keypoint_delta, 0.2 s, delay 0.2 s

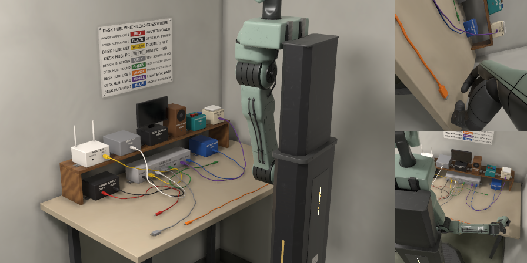R 450 944 2365, 33 82 47, -76 -7 65, 12, tips 22 35 129, 23 78 131, 8 52 90, -13 48 80. Base. Camera 1760, 0 32 95, 100 0 0

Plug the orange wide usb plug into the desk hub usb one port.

R487512487506500495501499502t500499500i500500500m500500500r500500500 B500500500
